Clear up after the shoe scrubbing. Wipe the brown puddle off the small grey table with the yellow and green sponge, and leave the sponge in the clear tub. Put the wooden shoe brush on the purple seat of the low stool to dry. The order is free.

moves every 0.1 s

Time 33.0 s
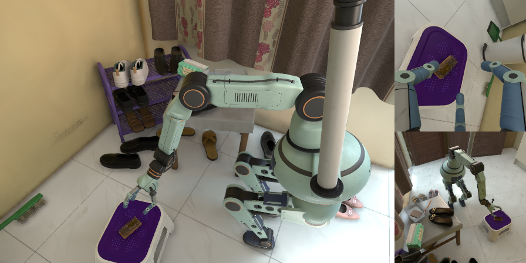C543 R434747400448567448415464539089t500447646i545526646m455526646e500625433

done
